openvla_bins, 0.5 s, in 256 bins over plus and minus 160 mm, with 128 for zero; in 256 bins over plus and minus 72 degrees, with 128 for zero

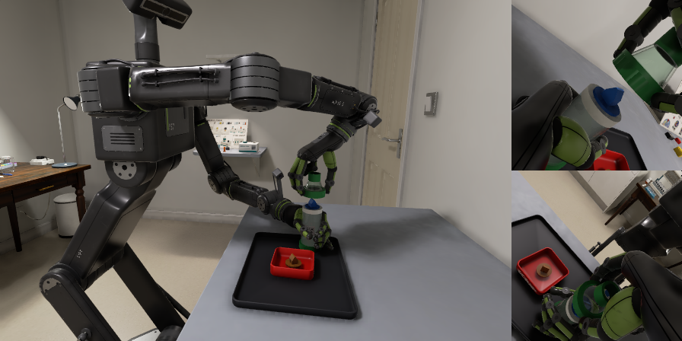R 140 44 689, -1 98 21, -99 1 -14, 48, tips 15 15 124, 24 78 126, 6 78 125, -10 42 56, -22 41 51. L 142 150 670, -3 35 -94, -100 -1 3, 2, tips 12 -30 122, 17 -49 123, 4 -46 121, -13 -48 122, -28 -85 110. Base. Camera 345, 0 -98 -20

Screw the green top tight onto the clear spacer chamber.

128 155 137 127 128 128 89 129 128 127 128 128 128 128 128 128 128 128 128 128 128 128 128 128 128 128 128 128 0 128 128 128 128 128 128 128 128 128 128 128 128 128 128 128 128 128 128
